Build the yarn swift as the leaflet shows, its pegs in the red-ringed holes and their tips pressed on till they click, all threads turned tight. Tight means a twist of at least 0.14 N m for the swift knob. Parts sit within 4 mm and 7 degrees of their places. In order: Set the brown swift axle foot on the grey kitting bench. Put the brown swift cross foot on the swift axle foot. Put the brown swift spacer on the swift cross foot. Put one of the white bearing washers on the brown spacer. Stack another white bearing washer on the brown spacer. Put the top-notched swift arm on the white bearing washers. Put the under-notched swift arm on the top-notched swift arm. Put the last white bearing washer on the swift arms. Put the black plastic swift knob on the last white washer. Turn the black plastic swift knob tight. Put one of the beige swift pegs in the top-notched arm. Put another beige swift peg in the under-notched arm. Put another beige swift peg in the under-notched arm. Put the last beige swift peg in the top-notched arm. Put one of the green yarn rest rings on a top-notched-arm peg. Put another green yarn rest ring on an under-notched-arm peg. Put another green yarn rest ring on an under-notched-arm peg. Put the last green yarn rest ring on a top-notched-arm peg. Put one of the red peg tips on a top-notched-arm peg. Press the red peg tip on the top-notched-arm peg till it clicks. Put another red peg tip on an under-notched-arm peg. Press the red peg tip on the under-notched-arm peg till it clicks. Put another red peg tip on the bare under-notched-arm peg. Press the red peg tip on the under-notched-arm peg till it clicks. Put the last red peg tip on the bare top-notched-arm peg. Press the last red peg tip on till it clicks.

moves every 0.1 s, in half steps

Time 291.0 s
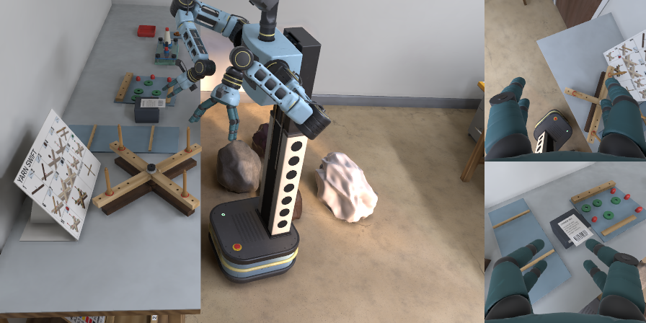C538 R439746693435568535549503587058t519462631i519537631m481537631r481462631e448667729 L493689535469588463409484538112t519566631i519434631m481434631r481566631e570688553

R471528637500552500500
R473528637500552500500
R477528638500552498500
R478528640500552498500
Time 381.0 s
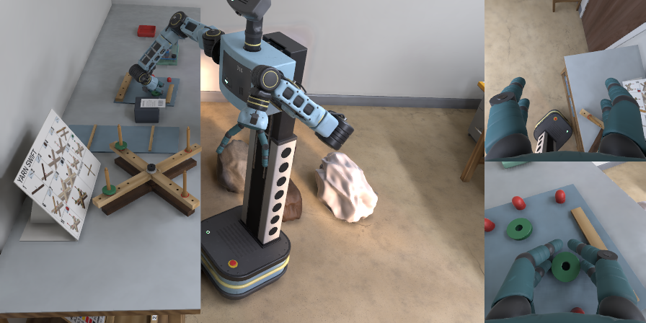C538 R410789765526571566593500463004t519490631i519511631m481532631r481469632e445696751 L516689503479588457402484514112t519566631i519434631m481434631r481566631e586688539

Rt500505500i500496500
Rt500505500i500496500
Ri500496500
Rt500501499i500498499m500497500r500503500
Rt500505498i500493497m500491499r500509499
Rt500502500i500496500m500495501r500505501
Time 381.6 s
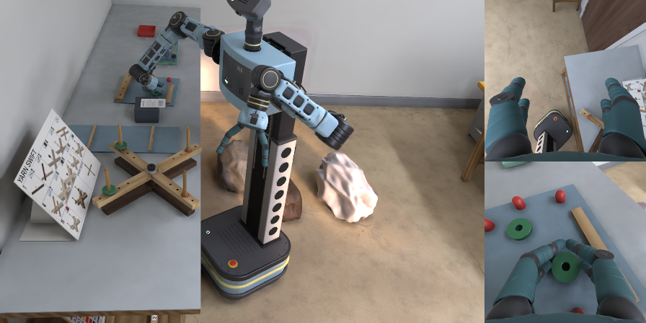C538 R410789765526571566593500463000t519495631i519507631m481531631r481471631e445696751 L516689503479588457402484514112t519566631i519434631m481434631r481566631e586688539

Rt500502499i500496499m500497500r500503500
Rt500503498i500495498m500496499r500504499
R502498500t500503498
R502492500
R502486500
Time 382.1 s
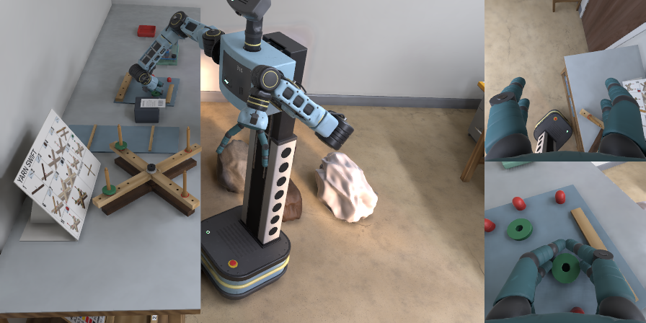C538 R410788765526571566593500463000t519494631i519507631m481530631r481472631e445696752 L516689503479588457402484514112t519566631i519434631m481434631r481566631e586688539

R502476500
R502474500t500504499i500495498m500497500r500503500
R502478500
Rt500502500i500497500m500497501r500503501
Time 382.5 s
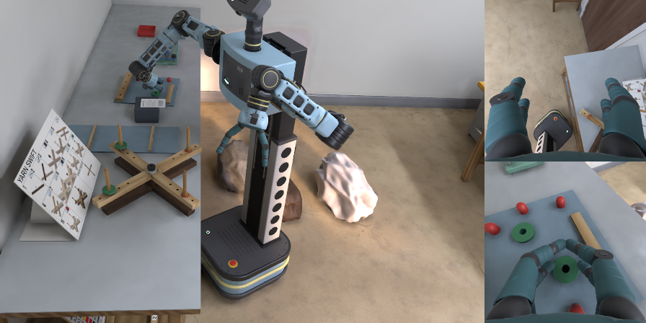C538 R410785765526571566593500463000t519495631i519507631m481526630r481475630e447695753 L516689503479588457402484514112t519566631i519434631m481434631r481566631e586688539

Rt500501500i500498500m500497501r500504501
Rm500496501
Rm500496500r500505500
Rt500499500i500499499m500492500r500508500
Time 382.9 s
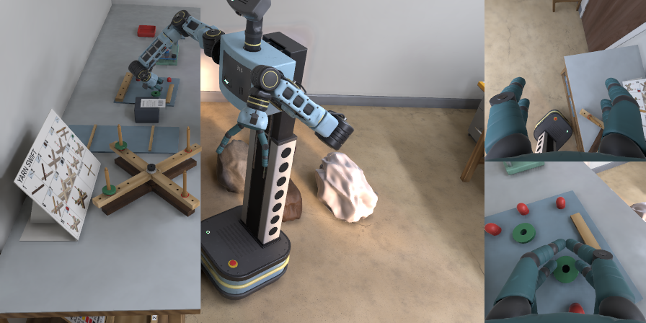C538 R409784765526571566593500463000t519494632i519508632m481522631r481480631e447695753 L515689503479588457402484514112t519566631i519434631m481434631r481566631e586688539

Rt500481500i500517499m500501500r500497500
Rt500470499i500528499m500515500r500483500
Rt500472499i500528499m500518500r500480500
hold
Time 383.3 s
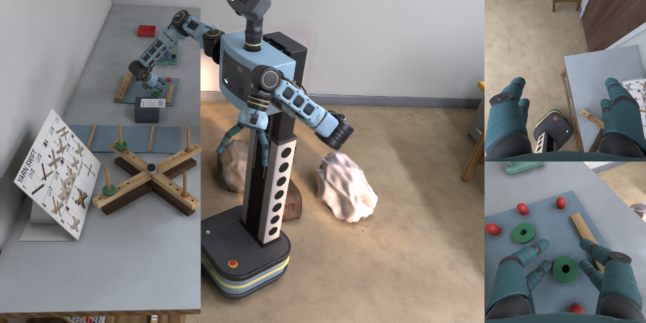C538 R410785765526571566593500463049t519466631i519532631m481533631r481467631e447695753 L516689503479588457402484514112t519566631i519434631m481434631r481566631e586688539

hold
Ri500504500
hold
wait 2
R502486502
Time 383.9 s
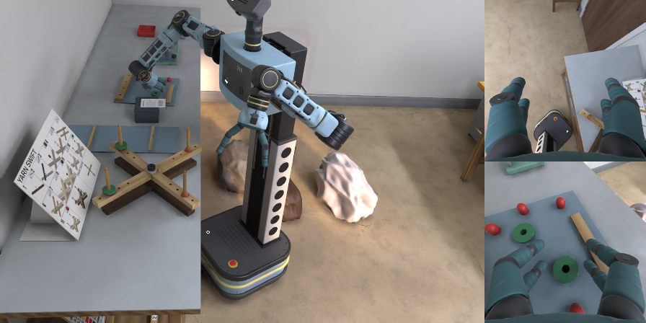C538 R410784765526571566593500463059t519463631i519538631m481537631r481463631e447695753 L516689503479588457402484514112t519566631i519434631m481434631r481566631e586688539

R502472502
R502466500
R502468500
R502478500
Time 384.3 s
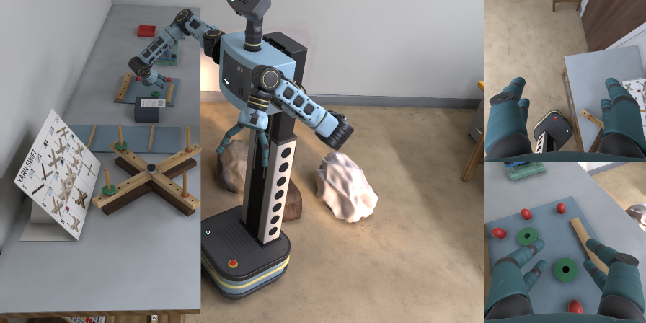C538 R410779765526571566593500463059t519463631i519538631m481537631r481463631e450695755 L516689503479588457402484514112t519566631i519434631m481434631r481566631e586688539

hold
hold
hold
hold
R501516496
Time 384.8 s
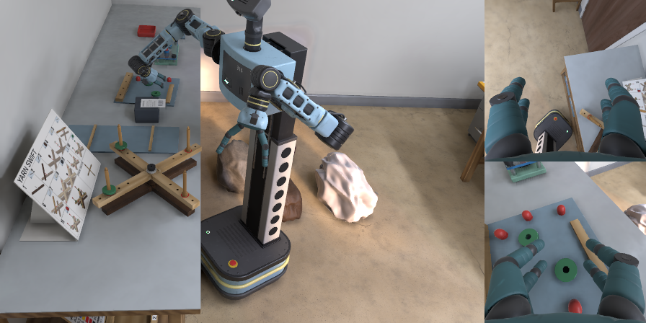C538 R409779765526571566593500463059t519463631i519538631m481537631r481463631e451694756 L516689503479588457402484514112t519566631i519434631m481434631r481566631e586688539

R499532494
R499544494
R501546496
R502538498
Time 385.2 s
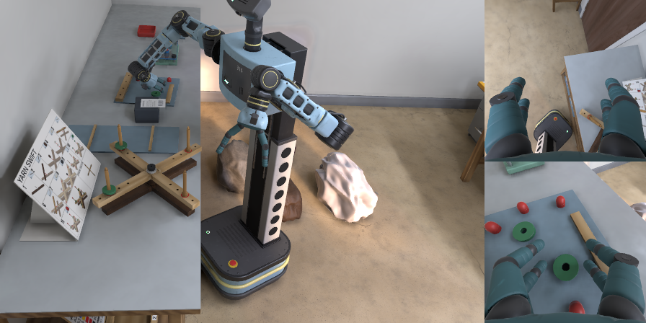C538 R409786764526570566593500463059t519463631i519538631m481537631r481463631e446695753 L515689503479588457402484514112t519566631i519434631m481434631r481566631e586688539

R502526498t500505500i500495500m500495500r500505500
R504516501
R502510500t500505500i500495500m500495500r500505500
Rt500505500i500495500m500495500r500505500
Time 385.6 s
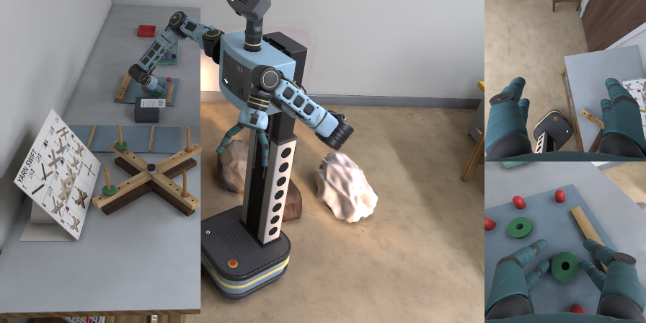C538 R409789764526571566593500463049t519468631i519533631m481533631r481467631e444696751 L516689503479588457402484514112t519566631i519434631m481434631r481566631e586688539

Rt500505500i500495500m500495500r500505500
Rt500505500i500495500m500495500r500505500
R502500500t500505500i500495500m500499500r500502500
Rt500505500i500495500r500500499
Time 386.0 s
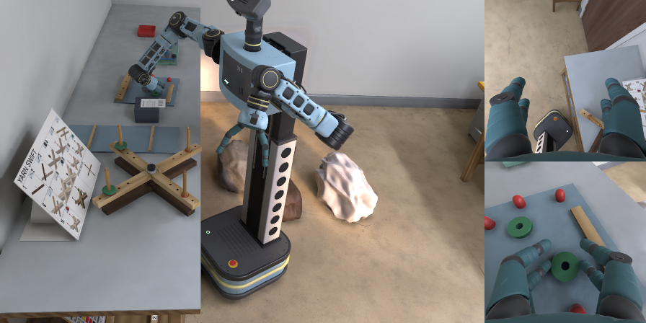C538 R409789764526571566593500463038t519473631i519528631m481531631r481469631e444696751 L516689503479588457402484514112t519566631i519434631m481434631r481566631e586688539

Rt500505500i500495500
Rt500505500i500495500
Rt500505500i500494500
Rt500505500i500495500r500500501
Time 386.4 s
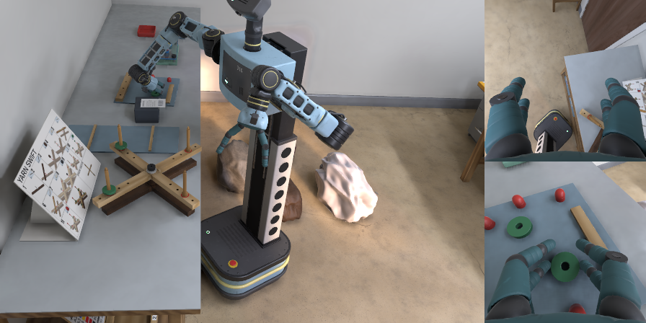C538 R409789764526571566593500463026t519480631i519522631m481531631r481469631e444696751 L516689503479588457402484514112t519566631i519434631m481434631r481566631e586688539

Rt500505500i500495500
Rt500505500i500495500
Rt500505500i500495500
Rt500505500i500495500
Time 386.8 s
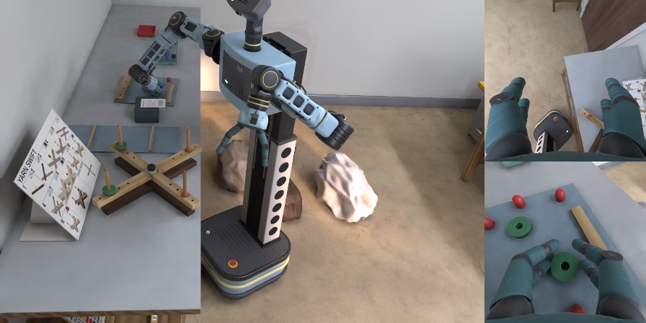C538 R409789764526571566593500463015t519485631i519517631m481531631r481468632e444696751 L516689503479588457402484514112t519566631i519434631m481434631r481566631e586688539

Rt500505500i500495500
Rt500505500i500495500
Rt500505500i500495500
R502498500t500505500i500495500
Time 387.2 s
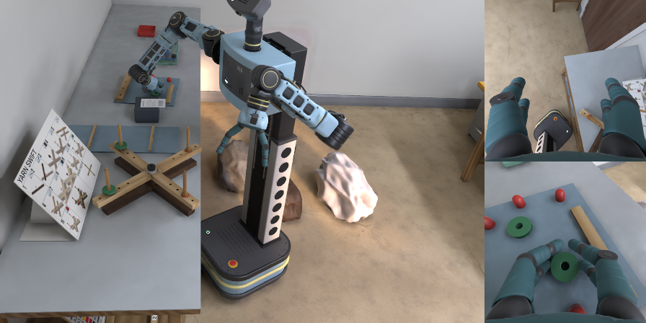C538 R409789764526571566593500463003t519491631i519511631m481531631r481468632e444696751 L516689503479588457402484514112t519566631i519434631m481434631r481566631e586688539

Rt500505500i500495500
Ri500495500
Rt500501500i500498500m500499500r500502500
Rt500503498i500494497m500493499r500507498
Rt500504497i500493496m500491498r500509498
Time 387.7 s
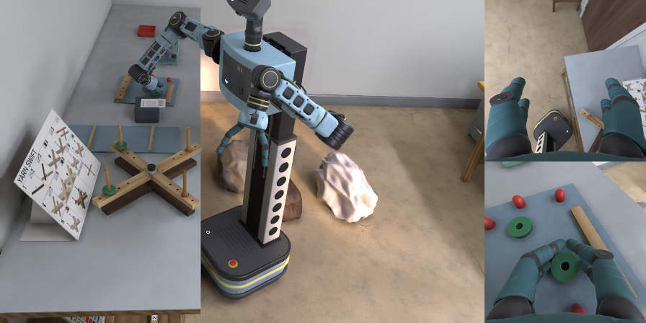C538 R409789764526571566593500463000t519494631i519508632m481530631r481469631e444696751 L516689503479588457402484514112t519566631i519434631m481434631r481566631e586688539

Rt500505498i500492496m500491498r500509498
Rt500503499i500495498m500494499r500506499
Rr500505499
R502498500
R502494502
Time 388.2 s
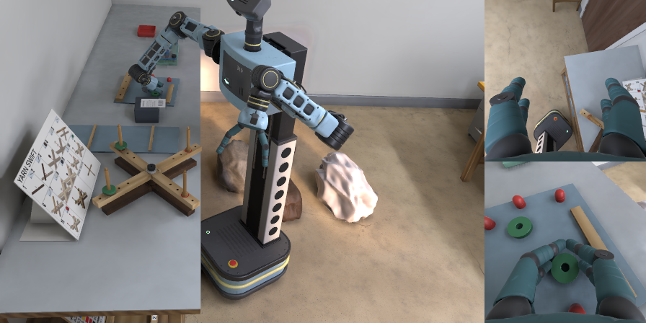C538 R409789764526571566593500463000t519495631i519507631m481529631r481471631e444696751 L516689503479588457402484514112t519566631i519434631m481434631r481566631e586688539

R502486502
R502478502i500496498
R502472500r500503500
Ri500495498r500502500
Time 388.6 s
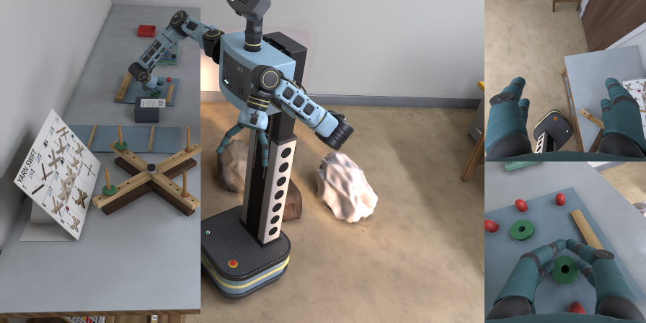C538 R409786764526571566593500463000t519495631i519508631m481524630r481475630e446696753 L516689503479588457402484514112t519566631i519434631m481434631r481566631e586688539

R502488500i500495498
Rt500500501i500497500m500497501r500503501
Rr500503501
Rm500497501r500503501
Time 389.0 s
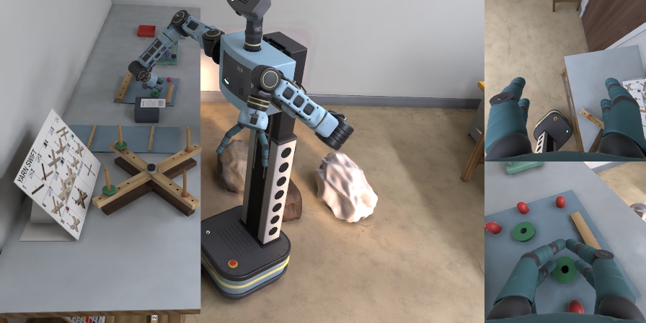C538 R409784764526571566593500463000t519494632i519508632m481522631r481477631e447695753 L516689503479588457402484514112t519566631i519434631m481434631r481566631e586688539

Rt500501499m500496500r500504500
Rt500489499i500511499r500504500
Rt500476499i500523499m500509500r500491500
Rt500470499i500530499m500518500r500482500
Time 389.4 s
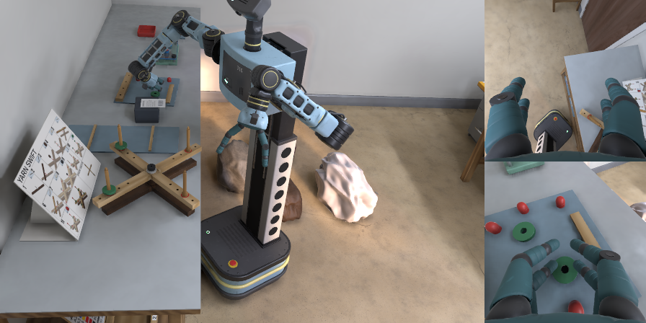C538 R409784764526571566593500463024t519479631i519520631m481523631r481477631e447695753 L516689503479588457402484514112t519566631i519434631m481434631r481566631e586688539

Rt500478500i500523500
hold
hold
hold
hold
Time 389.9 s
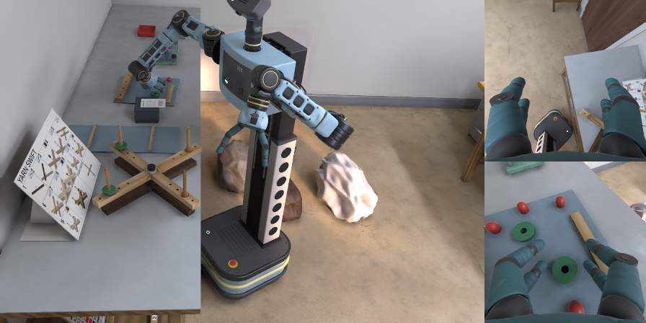C538 R409784764526571566593500463058t519463631i519537631m481537631r481463631e447695753 L516689503479588457402484514112t519566631i519434631m481434631r481566631e586688539

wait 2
R502486500
R502472500
R502464500
R504466503
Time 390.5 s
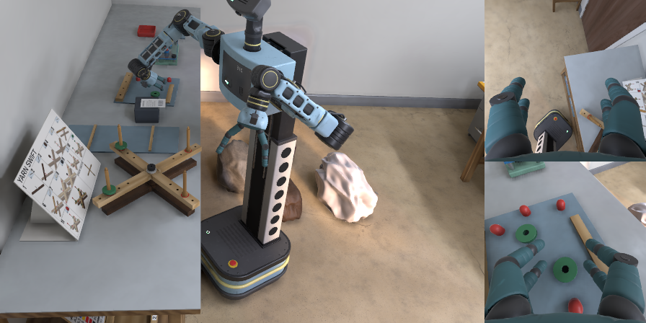C538 R409781764526571566593500463058t519463631i519537631m481537631r481463631e449695754 L516689503479588457402484514112t519566631i519434631m481434631r481566631e586688539

R502478500
hold
hold
hold
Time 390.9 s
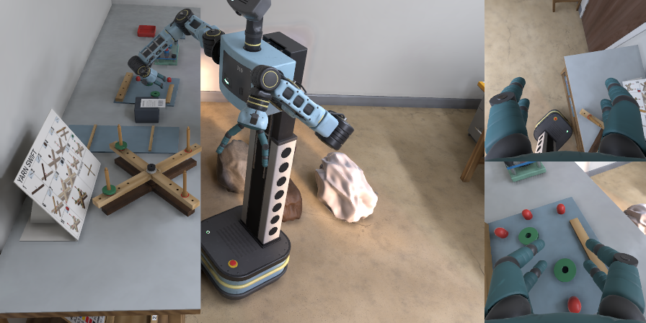C538 R409778764526571566593500463058t519463631i519537631m481537631r481463631e450694755 L516689503479588457402484514112t519566631i519434631m481434631r481566631e586688539

hold
hold
R489496522504498499500t500502500i500496500m500496500r500504500
R476492548509498496500t500505499i500492499m500492499r500508499
R459490575515500495500t500502500i500497500m500497500r500503500
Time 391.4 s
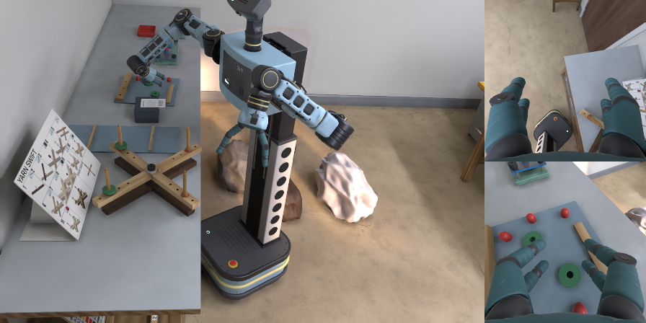C538 R407778768527568568593500464051t519466631i519533631m481533631r481467631e449694755 L516689503479588457402484514112t519566631i519434631m481434631r481566631e586688539

R449488594520500494500t500499500i500501500m500502500r500499500
R443488603522500492500t500498500
R446488599522498492500
R458502579517498495500
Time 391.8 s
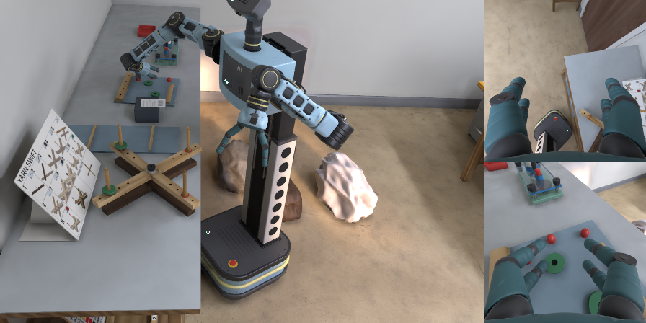C538 R398776785530559575593499463055t519464631i519535631m481536631r481465631e442696750 L515689503479588457402484514112t519566631i519434631m481434631r481566631e586688539

R473516552
R488518528506498499500
R495510513
hold
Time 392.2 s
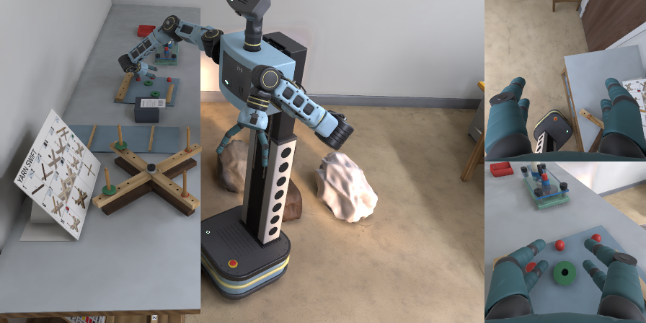C538 R395778790531556577593500463055t519464631i519535631m481536631r481465631e438699745 L515689503479588457402484514112t519566631i519434631m481434631r481566631e586688539

hold
hold
R500518498
R500536498
R500548498
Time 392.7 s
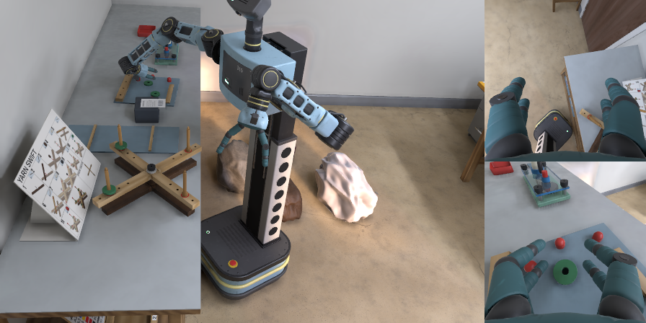C538 R395782790530556577593500464055t519464631i519535631m481536631r481465631e436700744 L516689503479588457402484514112t519566631i519434631m481434631r481566631e586688539

R500548498
R500538498
R502526500t500505500i500495500m500495500r500505500
R502516500
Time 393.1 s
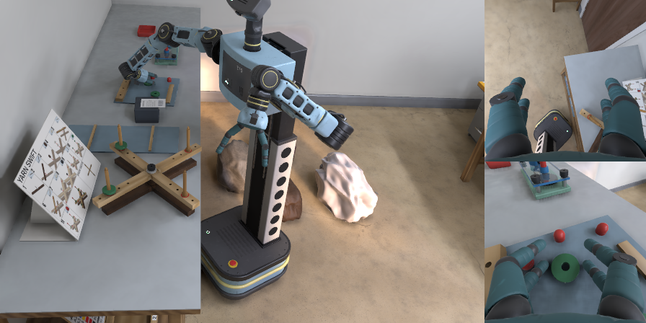C538 R395788789530555577593500464054t519465631i519535631m481536631r481465631e433705740 L515689503479588457402484514112t519566631i519434631m481434631r481566631e586688539

R502510500t500505500i500495500
Rt500505500i500495500m500495500r500505500
R502502500t500505500i500495500m500495500r500505500
Rt500505500i500495500
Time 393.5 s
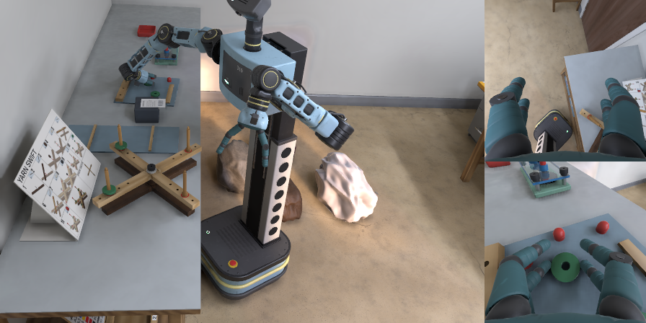C538 R395789789530556577593500464040t519472631i519528631m481531631r481469631e433705739 L516689503479588457402484514112t519566631i519434631m481434631r481566631e586688539

Rt500505500i500494500m500501500r500499500
Rt500505500i500494500m500501500r500499500
Rt500505500i500494500
Rt500505500i500494500
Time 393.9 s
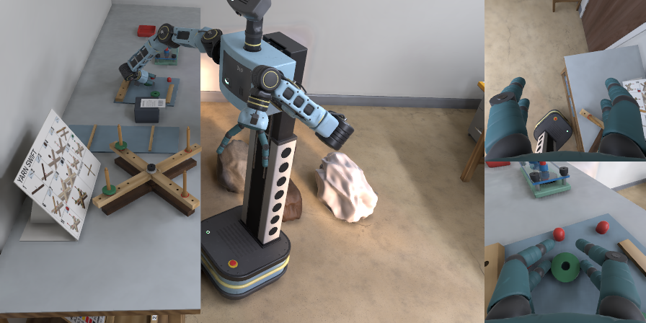C538 R395789789530556577593500464028t519478631i519522631m481531631r481469631e433705739 L516689503479588457402484514112t519566631i519434631m481434631r481566631e586688539

Rt500505500i500494500
Rt500505500i500494500
Rt500505500i500494500
Rt500505500i500494500
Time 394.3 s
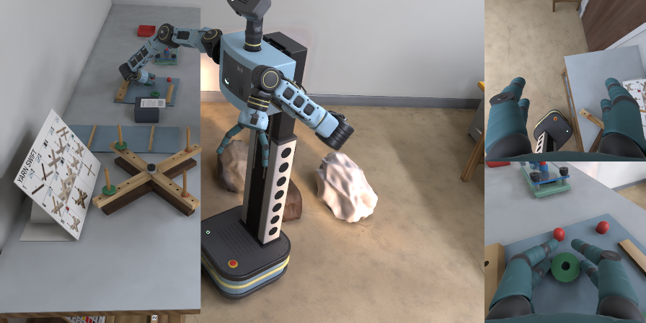C538 R395789789530556577593500464017t519483631i519516631m481531631r481469631e433705739 L516689503479588457402484514112t519566631i519434631m481434631r481566631e586688539

Rt500505500i500494500
Rt500505500i500494500
Rt500505500i500494500
Rt500505500i500494500
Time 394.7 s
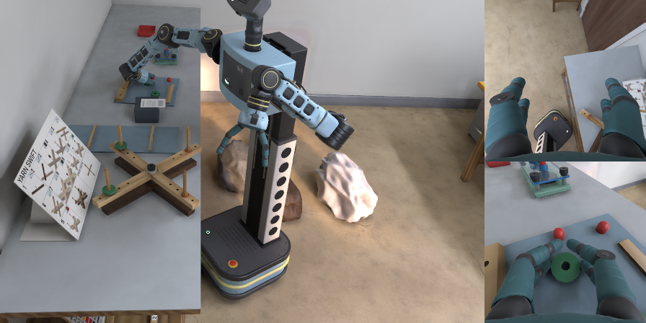C538 R395789789530556577593500464002t519490631i519509631m481531631r481469631e433705739 L516689503479588457402484514112t519566631i519434631m481434631r481566631e586688539

Rt500505500i500494500
Rt500505500
Rt500501499i500496498m500496500r500504500
Rt500502498i500495497m500494499r500506499
hold
Rt500504499i500494498m500493499r500507499
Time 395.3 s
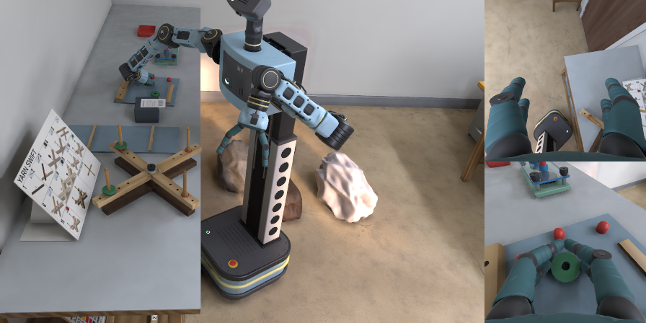C538 R395789789530556577593500464000t519493631i519505631m481531631r481470631e433705739 L516689503479588457402484514112t519566631i519434631m481434631r481566631e586688539

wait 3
Ri500494497
hold
hold
R502500500t500503498i500495497
hold
hold
Rt500502499i500495498
hold
Ri500496498
hold
hold
R502498502t500502499
hold
hold
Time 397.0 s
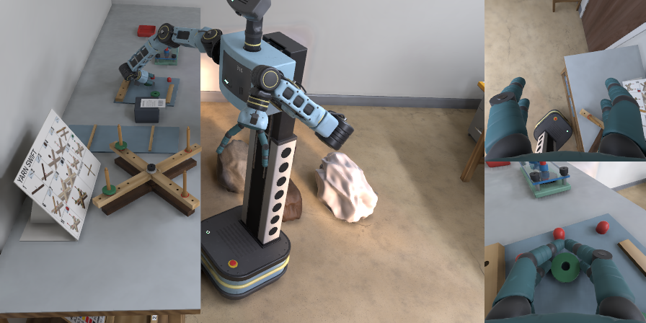C538 R395789789530556577593500464000t519493630i519505631m481530631r481470631e433705739 L516689503479588457402484514112t519566631i519434631m481434631r481566631e586688539

hold
hold
R502502500t500502499
R502504500
hold
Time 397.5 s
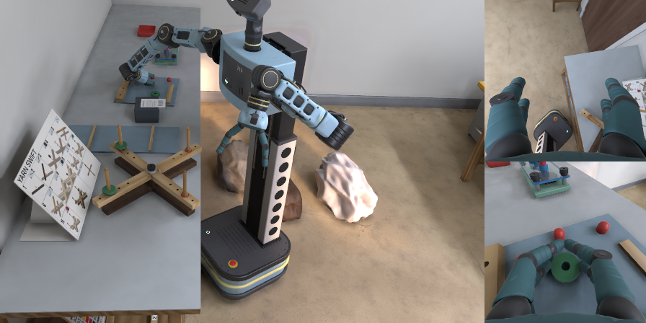C538 R395789790530556577593500464000t519492630i519505631m481530631r481470631e433705739 L516689503479588457402484514112t519566631i519434631m481434631r481566631e586688539

R500506500
hold
hold
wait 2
R500502500
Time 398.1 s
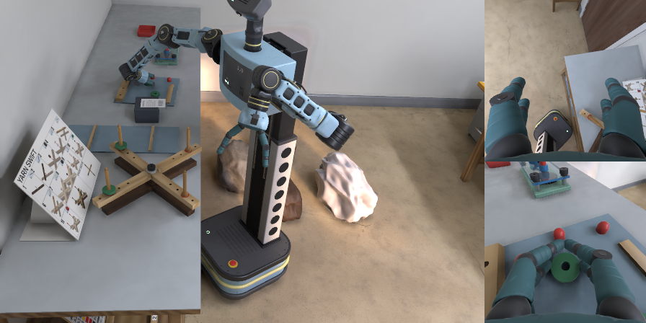C538 R395789790530555578593500464000t519492630i519505631m481530631r481470631e433706738 L516689503479588457402484514112t519566631i519434631m481434631r481566631e586688539

R502496500t500501499
R502490500i500497498
R502484500
R502476500
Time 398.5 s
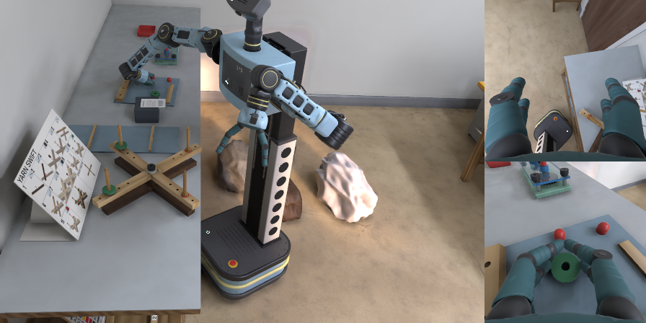C538 R395788790530556577593500464000t519492630i519505630m481530631r481470631e433705740 L515689504479588457402484514112t519566631i519434631m481434631r481566631e586688539

R502472498
R502478498t500502500
hold
hold
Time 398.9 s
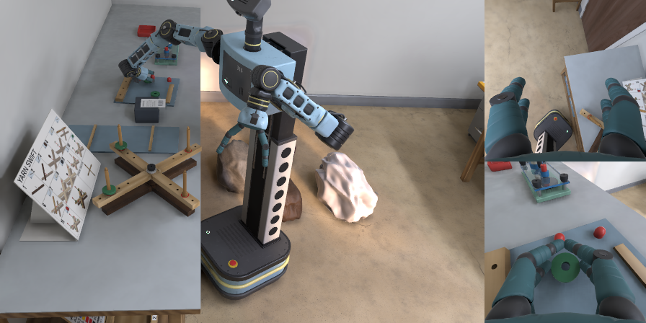C538 R395785789530556577593500464000t519492630i519505630m481530631r481470631e435702742 L516689503479588457402484514112t519566631i519434631m481434631r481566631e586688539

hold
Rt500502499i500496499
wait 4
R500496490500496500500
R498492477500492500500
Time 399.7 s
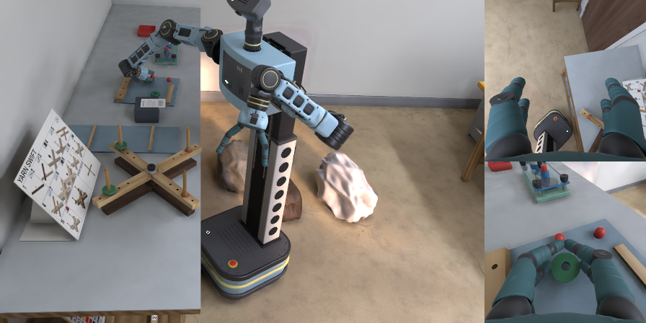C538 R395784789530556578593500464000t519492630i519505631m481530631r481470631e435702742 L515689503479588457402484514112t519566631i519434631m481434631r481566631e586688539

R498484459500488502500
R498480440500482502500
R494474417500474500500
R492468396500468500500
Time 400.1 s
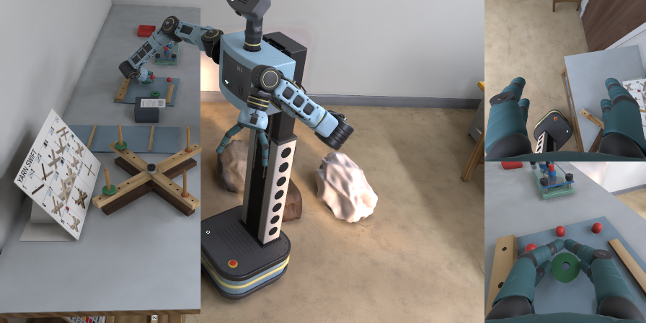C538 R394782780522556580596500474000t519492630i519505631m481530631r481470631e437699745 L516689504479588456402484514112t519566631i519434631m481434631r481566631e586688539

R491464382500464500500
R491460372500462500500
R490458367500460500500
R488458365500458500500
